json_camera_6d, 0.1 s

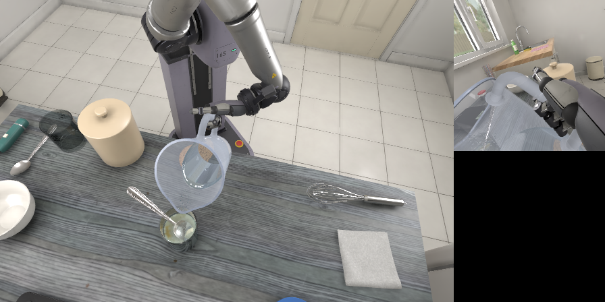R -46 -32 577, -40 90 -17, -91 -38 14, 0, tips 46 84 66, 19 35 49, 5 37 44, -10 36 42. Camera 684, 4 -52 -85
{"arm": {"position": [-0.046, -0.032, 0.577], "rotation": [-0.057, -0.212, -0.975, -0.913, -0.385, 0.138], "gripper": 0.000, "thumb": [0.046, 0.084, 0.066], "index": [0.019, 0.035, 0.049], "middle": [0.005, 0.037, 0.044], "ring": [-0.010, 0.036, 0.042]}}

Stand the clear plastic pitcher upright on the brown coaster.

{"arm": {"position": [-0.047, -0.033, 0.575], "rotation": [-0.057, -0.217, -0.974, -0.913, -0.384, 0.139], "gripper": 0.000, "thumb": [0.046, 0.084, 0.066], "index": [0.019, 0.037, 0.048], "middle": [0.004, 0.040, 0.044], "ring": [-0.010, 0.038, 0.041]}}
